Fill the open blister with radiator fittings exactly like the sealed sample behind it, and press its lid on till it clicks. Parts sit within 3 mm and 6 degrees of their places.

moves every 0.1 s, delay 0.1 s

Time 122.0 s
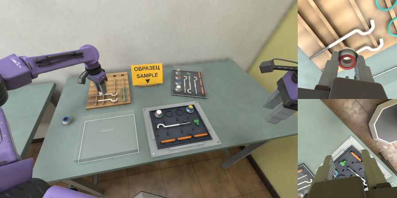C548 R596581306500600500460500408050e627538229 L439624372500600501584501445031e403548299

L583500481500513500500e538491517
L583501481499513500500e542493517
L583500481500513499500e546494517
L583500481500513499500e549496516
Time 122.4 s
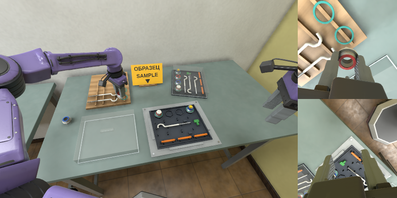C548 R596581306500600500460500408050e627538229 L469624366499600500574501433031e418544306

L583500481500513499500e552499514
L583500481500514499500e555501512
L583500481500514500500e558504509
L583500481500514500500e561508507
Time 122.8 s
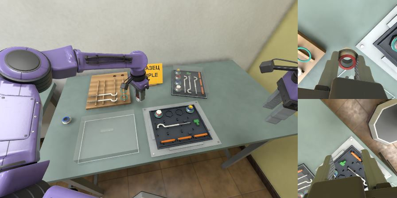C548 R596581306500600500460500408050e627538230 L492624361500600500565500424031e430544310

L583500481500513500500
L583500482500513499500
L580503482500512499500
L576509483501512499500e564524492
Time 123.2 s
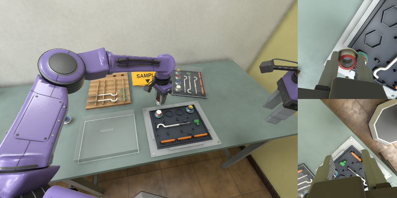C548 R596581306500600500460500408050e627538229 L518624356499600500553500415031e451547312

L562515486501510499500
L543521490501507499500
L524519495
L510513499
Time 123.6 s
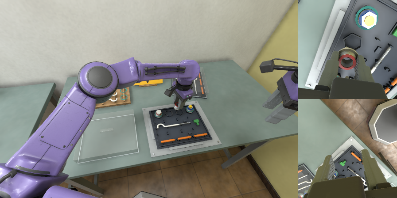C548 R596581306500600500460500408050e627538230 L539628351499600500542500409031e469554309

hold
hold
hold
hold
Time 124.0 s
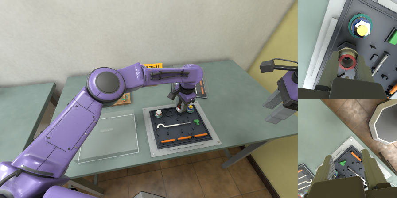C548 R596581306500600500460500408050e627538229 L542631351500600500541500409031e472557309

L499506500
L499511500
L499516500
L499515500
L500511500
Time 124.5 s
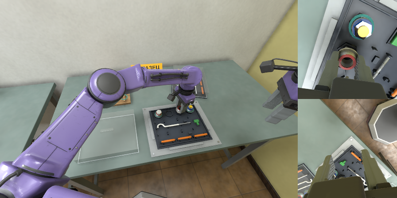C548 R596581306500600500460500408050e627538229 L542635351500600500541500409031e472559309

hold
hold
hold
L499501500500500500510
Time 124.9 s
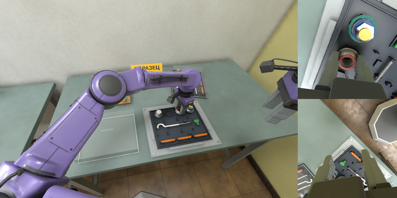C548 R596581306500600500460500408050e627538230 L542637351500600500541500409031e472559309

L499501500500500500508
hold
hold
L500497500
L500487500
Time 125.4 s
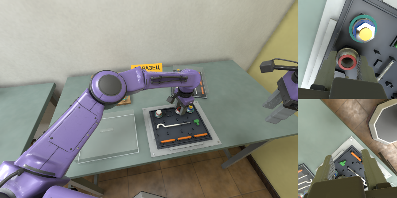C548 R596581306500600500460500408050e627538229 L542637351500600500541500409039e472559309

L498475500
L485465499500501500500e480477503
L469462497500503500500e463469506
L448469496500505500500e444467509
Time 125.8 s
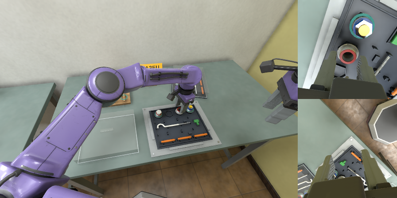C548 R596581306500600500460500408050e627538229 L541631351500600500541500409039e470556309

L433479495499506500504e431470507
L422490494499507500500e423476504
L417496493499508501500e421483499
L415499492499508501500e420488494
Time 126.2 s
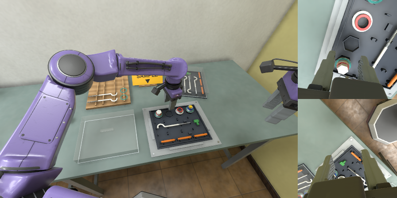C548 R596581306500600500460500408050e627538230 L523623349501600501536501407043e451546311

L415500492499509501500e421494488
L415500492499509501500e422498483
L415501492499509501500e424503477
L415500492499508501500e426508472
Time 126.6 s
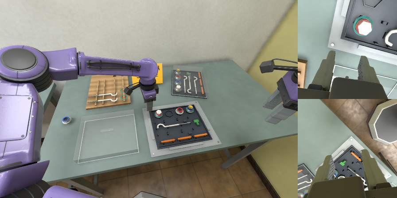C548 R596581306500600500460500408050e627538229 L496623347500600501527501404043e425543308

L415501492499508501500e428513467
L415501492499508501500e431517462
L415501492499508501500e435523458
L415501492499508500500
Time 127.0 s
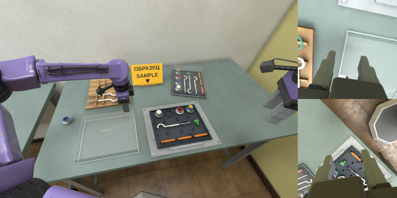C548 R596581306500600500460500408050e627538229 L470622345500600501518501402043e402546298

L415501492500508501500
L415501492500509501500
L415501492500509501500
L415501492499509501500
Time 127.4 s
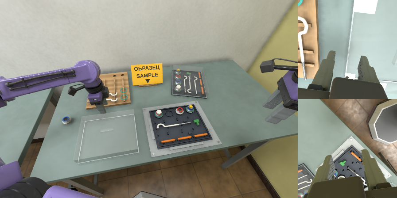C548 R596581306500600500460500408050e627538229 L443622342501600501510501400043e384556283

L415502492499508501500
L415502493499508501500
L416503492499508501500
L419508493499508501500e493538466
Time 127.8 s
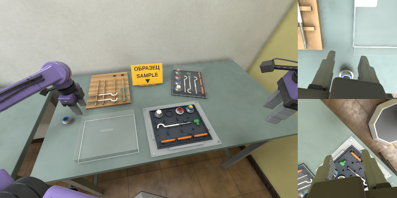C548 R596581306500600500460500408050e627538229 L416622340501600501500501400043e374571266

L426513493499507501500e496529471
L443519494499505501500
L463522496
L481517498500502502500
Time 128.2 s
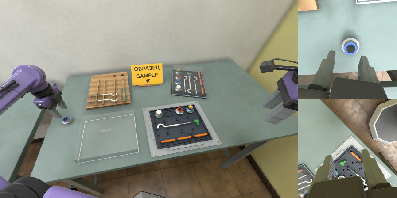C548 R596581306500600500460500408050e627538230 L393626337501600500492500400043e372582257

L492510499
hold
hold
L499500499500500500500
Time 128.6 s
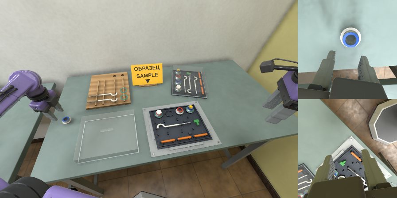C548 R596581306500600500460500408050e627538229 L388630337500600500491500400043e372584255

hold
L504502499
L511506498
L517511497
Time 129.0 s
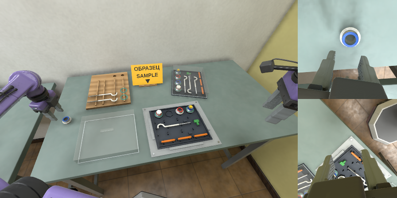C548 R596581306500600500460500408050e627538229 L388630337500600500491500400043e372584255

L520517497
L517520498
L511521499500500499500
L505517499
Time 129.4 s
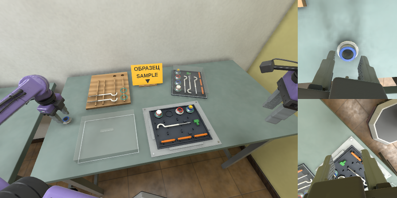C548 R596581306500600500460500408050e627538230 L394635336500600500491500400043e372584255

hold
hold
L500501500
hold
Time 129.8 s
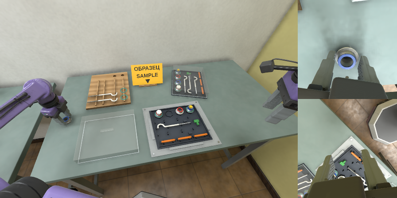C548 R596581306500600500460500408050e627538230 L395639336501600500491500400043e372584255

hold
L500500500500500500480
hold
hold
hold
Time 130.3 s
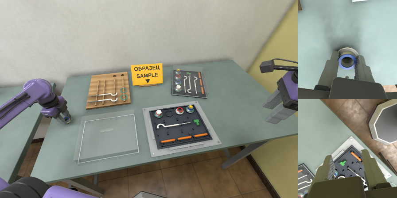C548 R596581306500600500460500408050e627538229 L395639336501600500491500400031e372584255

L500498500
L500487500
L502474500
L511459501
L523451502
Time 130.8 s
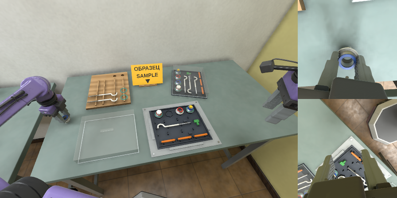C548 R596581306500600500460500408050e627538229 L395634336501600500491500400031e372584255

L543455503500501500500
L560466505
L573481506499502500500
L580491506499502500500
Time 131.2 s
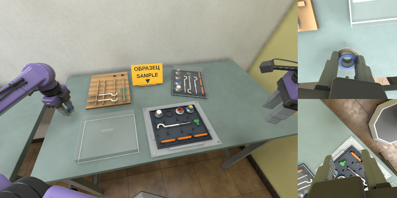C548 R596581306500600500460500408050e627538230 L408621337500600501490501401031e372577260

L583497506500502500500
L584499506
L584500506501502499500
L584500506
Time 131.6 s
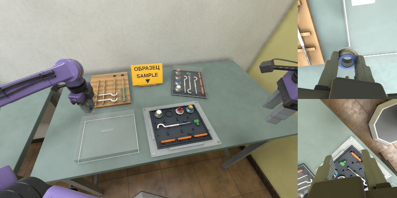C548 R596581306500600500460500408050e627538229 L434619340499600500488500401031e378562275

L585500506500502499500
L585500506500502499500
L585500507500502499500e560474545
L585500507501502499500e563482541
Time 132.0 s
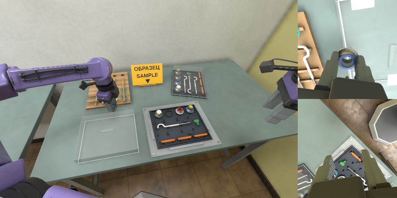C548 R596581306500600500460500408050e627538229 L460620342499600499486499401031e393549291

L585500507501502499500e566488537
L585500506501502499500e570491533
L585500506e572495528
L586500506500502498500
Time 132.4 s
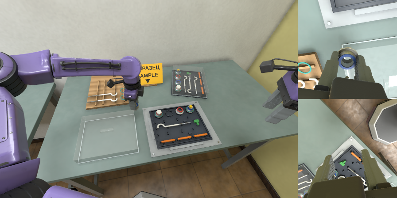C548 R596581306500600500460500408050e627538229 L490620345499600500484500401031e420543306

L585502507
L582505507501502499500
L575515506501502499500e570519509
L564525505
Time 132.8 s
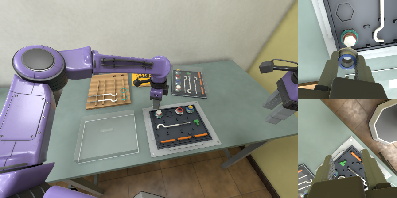C548 R596581306500600500460500408050e627538229 L513621347499600499482499402031e438544311

L545530503
L526529503
L511520502
hold
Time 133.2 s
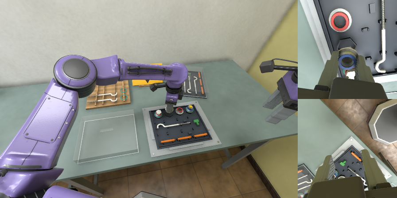C548 R596581306500600500460500408050e627538229 L527629348499600499481499402031e454551312

L500504501
hold
hold
hold
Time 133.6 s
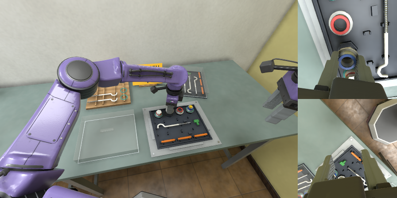C548 R596581306500600500460500408050e627538229 L528631348500600500481500402031e455552313

L500506500
L499512500
L499517500
L499516500
L500511500
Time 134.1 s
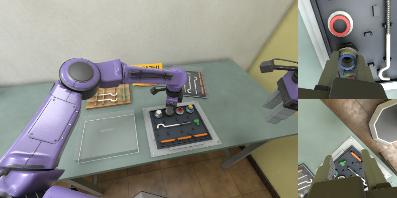C548 R596581306500600500460500408050e627538230 L528634348500600500481500402031e456554313

hold
hold
hold
L500501500500501500510
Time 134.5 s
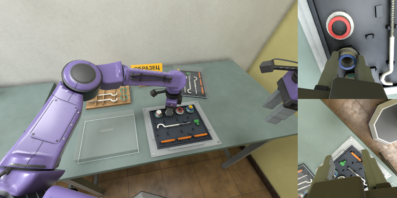C548 R596581306500600500460500408050e627538230 L528637348500600500481500402031e456555313

L500501500500501500508
L500499500
L500488500
L497477501500498500500e494491499
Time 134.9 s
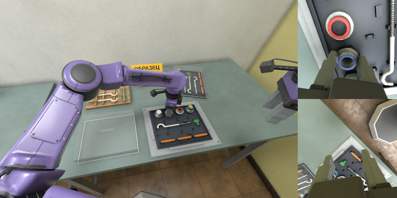C548 R596581306500600500460500408050e627538229 L528637348500600500480500402039e456555313

L483471507500489500500
L466472514500479500500
L446479523500466500500
L432488529500458500515e454482497
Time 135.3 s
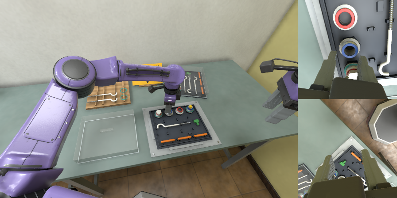C548 R596581306500600500460500408050e627538230 L522629351500600501493501400039e448549313

L423495533499452500500e451486495
L420498534499450500500e452490494
L418500534499449500500e456492492
L419500534500449500500e460494491
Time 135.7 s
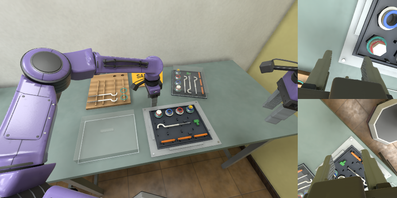C548 R596581306500600500460500408050e627538229 L498627361500600500544500410054e434545311

L420500534500449500500e465497492
L424502532500452501500e471499493
L438504526500461501500e479502495
L455507519500472501500
